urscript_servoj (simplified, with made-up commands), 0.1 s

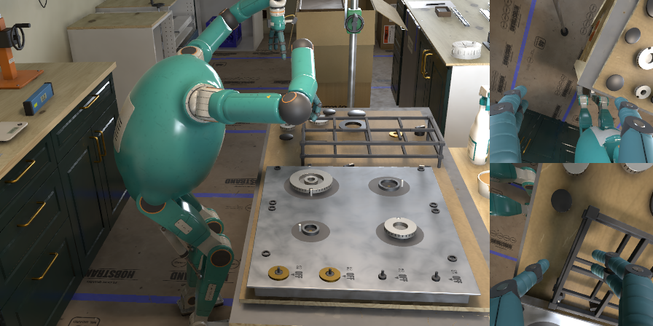R joints 101 83 -44 127 112 -105 69, 383 -232 133, 0 0 -100, 100 6 0, 63, tips 0 -42 146, 12 39 147, -12 37 147. L joints 121 78 -54 104 -66 115 -29, 446 242 231, 0 1 -100, 0 -100 -1, 126, tips 0 75 145, 12 -74 147, -12 -74 147. Torso joints 386. Base. Camera -194 -1904 868, 19 87 -45, 97 -24 -5
right: servoj([1.7631, 1.4546, -0.7653, 2.2132, 1.9582, -1.8317, 1.1988])
right: rq_move(127)
right: set_thumb([0.000, -0.042, 0.146])
right: set_index([0.012, 0.039, 0.147])
right: set_middle([-0.012, 0.037, 0.147])
left: servoj([2.1057, 1.3607, -0.9481, 1.8121, -1.1532, 2.0110, -0.4980])
left: rq_move(0)
left: set_thumb([0.000, 0.075, 0.145])
left: set_index([0.012, -0.074, 0.147])
left: set_middle([-0.012, -0.074, 0.147])
set_torso([0.386])
set_base([0.000, 0.000, 0.0000])

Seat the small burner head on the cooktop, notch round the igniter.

right: servoj([1.9049, 1.2834, -0.8941, 2.1853, 1.9402, -1.8113, 1.3234])
right: set_thumb([0.000, -0.041, 0.146])
right: set_index([0.012, 0.040, 0.147])
right: set_middle([-0.012, 0.040, 0.147])
left: servoj([2.1051, 1.3625, -0.9472, 1.8134, -1.1520, 2.0101, -0.4980])
set_base([0.000, 0.000, 0.0004])
